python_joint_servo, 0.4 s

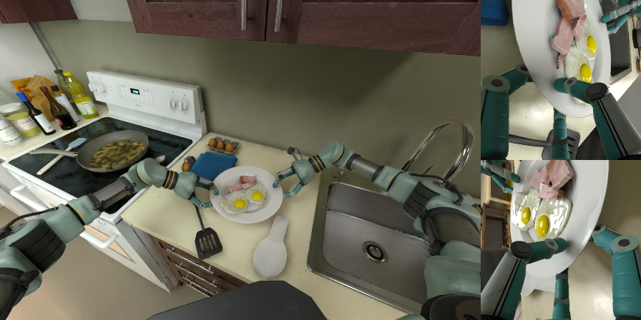R joints 54 57 -63 73 -72 81 -110, 529 -278 125, 9 83 -55, -7 -54 -84, 26, tips 0 0 142, 26 17 147, -26 17 147. L joints 66 22 -79 70 -76 62 -87, 554 -56 126, -9 -83 -55, -6 -54 84, 27, tips 0 -1 143, 26 -17 147, -26 -17 147. Torso joints 466. Base. Head -15 40. Camera 110 -25 651, 74 -20 -65, -27 -96 0
right.servo_j([0.941, 0.988, -1.097, 1.278, -1.265, 1.411, -1.918])
right.gripper.move(0.026)
right.move_thumb(0.000, 0.000, 0.142)
right.move_index(0.026, 0.017, 0.147)
right.move_middle(-0.026, 0.017, 0.147)
left.servo_j([1.159, 0.383, -1.379, 1.229, -1.320, 1.081, -1.517])
left.gripper.move(0.027)
left.move_thumb(0.000, -0.001, 0.143)
left.move_index(0.026, -0.017, 0.147)
left.move_middle(-0.026, -0.017, 0.147)
torso.move(0.466)
base.move(0.000, 0.000, 0.000)
head.move(-0.270, 0.698)

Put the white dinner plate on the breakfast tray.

right.servo_j([0.933, 0.940, -1.099, 1.449, -1.309, 1.269, -1.722])
right.gripper.move(0.024)
right.move_thumb(0.000, -0.001, 0.142)
right.move_index(0.025, 0.014, 0.147)
right.move_middle(-0.026, 0.015, 0.147)
left.servo_j([1.132, 0.571, -1.355, 1.386, -1.305, 1.086, -1.520])
left.gripper.move(0.025)
left.move_index(0.026, -0.015, 0.146)
left.move_middle(-0.026, -0.015, 0.146)
head.move(-0.270, 0.696)
